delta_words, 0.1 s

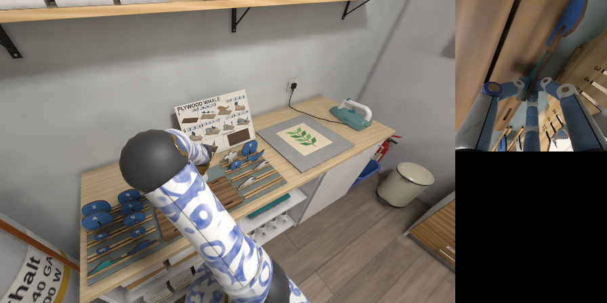R -145 660 486, -23 96 18, -45 -27 85, 0, tips 0 -10 145, 5 5 144, -5 5 145. Base. Camera 731, 0 68 74, 100 0 0

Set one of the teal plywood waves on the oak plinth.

R right 1 tipnear 2 tipright 1 open 38t500531478i469480467m532479466 B500500500
